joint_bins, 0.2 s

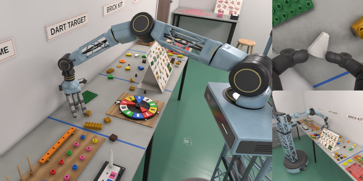R joints 39 78 35 56 140 -58 49, 854 -341 26, -2 4 -100, -58 81 4, 31, tips 0 -30 158, 30 106 171, 0 25 160, -30 109 169. Torso joints 631. Base. Camera 521 734 826, -3 -85 -53, -100 0 6

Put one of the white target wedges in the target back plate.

133 119 132 139 125 126 116 28 128 128 128 128 128 128 128 128 128 128 128 128 128 128 128 128
